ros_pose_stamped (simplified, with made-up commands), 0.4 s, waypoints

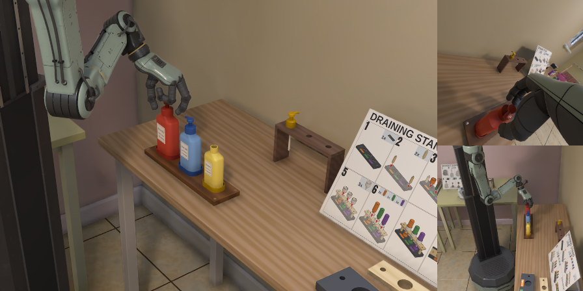R 115 407 174, 1 0 -100, 99 15 1, 56, tips 19 18 149, 31 94 150, 9 93 150, -13 48 79. Base. Camera 962 -1043 983, -37 79 -49, 90 43 2
pose: {position: {x: 0.1155, y: 0.4065, z: 0.1742}, orientation: {x: 0.651, y: 0.759, z: 0.003, w: 0.001}}
gripper: {position: 0.0559}
thumb: {thumb_x: 0.0189, thumb_y: 0.0185, thumb_z: 0.1488}
index: {index_x: 0.0306, index_y: 0.0935, index_z: 0.1496}
middle: {middle_x: 0.0086, middle_y: 0.0935, middle_z: 0.1497}
ring: {ring_x: -0.0134, ring_y: 0.0482, ring_z: 0.0794}
base: {forward: 0.0000, left: 0.0000, turn_left: 0.000}

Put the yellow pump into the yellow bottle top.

pose: {position: {x: 0.1370, y: 0.4145, z: 0.2337}, orientation: {x: 0.667, y: 0.745, z: -0.001, w: 0.001}}
gripper: {position: 0.0562}
thumb: {thumb_x: 0.0189, thumb_y: 0.0180, thumb_z: 0.1484}
index: {index_x: 0.0306, index_y: 0.0936, index_z: 0.1496}
middle: {middle_x: 0.0087, middle_y: 0.0933, middle_z: 0.1496}
ring: {ring_x: -0.0134, ring_y: 0.0480, ring_z: 0.0793}
